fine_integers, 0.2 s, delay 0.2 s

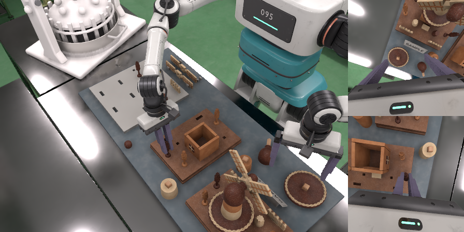R 581 6 82, 1 20 -98, 100 -5 0, 14. L 380 360 180, 0 1 -100, 50 -86 -1, 128. Base. Camera 910 545 997, -36 -53 -77, -78 62 -6
58142,636,8162,-21640,-20694,-2267,1386,37966,36008,18046,-30279,-8159,16,12800,0,0,0

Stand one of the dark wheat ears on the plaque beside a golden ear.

58234,661,7963,-21642,-20697,-2269,2886,37995,36027,18046,-30279,-8158,15,12800,-10,-2,-1
